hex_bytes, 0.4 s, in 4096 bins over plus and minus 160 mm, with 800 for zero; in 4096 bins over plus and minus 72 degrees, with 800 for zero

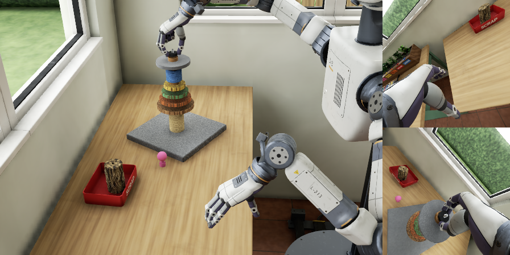R -85 615 1554, 1 100 0, -99 1 -16, 26, tips 15 26 124, 24 68 125, 6 67 125, -10 41 57, -22 42 52. L 80 797 896, 0 100 0, 100 0 10, 96, tips 15 12 123, 21 -106 124, 4 -106 125, -13 -107 122, -28 -104 102. Base. Camera 958, -2 51 86, 100 3 0

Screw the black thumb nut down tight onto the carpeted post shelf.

7F78027FC7FD805D22E348138797E57FA7C87FC8037D87F680280B7F4800800800800800800800800800000800800800800800800800800800800800800800800800800800800
